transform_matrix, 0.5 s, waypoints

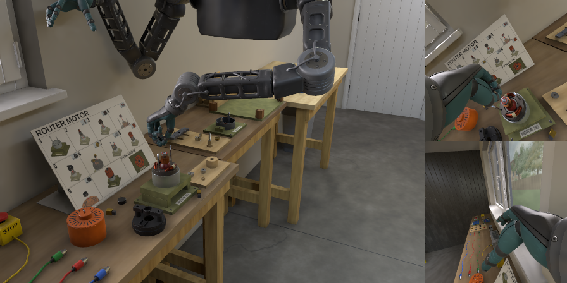R 468 -343 1402, 55 51 -66, 82 -50 29, 96, tips 15 -12 123, 21 106 124, 4 106 125, -13 107 122. L 406 -88 1043, 0 -1 -100, -1 100 -1, 0, tips 16 -46 122, 23 -54 125, 5 -52 123, -10 -40 63. Base. Camera 1352 593 1548, -81 -43 -40, -47 88 -1
right matrix: 0.179 0.817 0.549 0.468 0.701 -0.497 0.512 -0.343 0.691 0.293 -0.661 1.402; gripper: 0.096; thumb: 0.015 -0.012 0.123; index: 0.021 0.106 0.124; middle: 0.004 0.106 0.125; ring: -0.013 0.107 0.122
left matrix: -1.000 -0.015 -0.003 0.406 -0.015 1.000 -0.008 -0.088 0.003 -0.008 -1.000 1.043; gripper: 0.000; thumb: 0.016 -0.046 0.122; index: 0.023 -0.054 0.125; middle: 0.005 -0.052 0.123; ring: -0.010 -0.040 0.063
base: 0.000 0.000 0.000

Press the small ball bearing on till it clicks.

right matrix: 0.179 0.816 0.549 0.468 0.700 -0.498 0.511 -0.343 0.691 0.293 -0.661 1.401
left matrix: -1.000 -0.014 -0.002 0.405 -0.014 1.000 -0.009 -0.087 0.003 -0.008 -1.000 1.015; gripper: 0.003; thumb: 0.015 -0.038 0.125; index: 0.023 -0.057 0.125; middle: 0.006 -0.056 0.124; ring: -0.010 -0.040 0.066
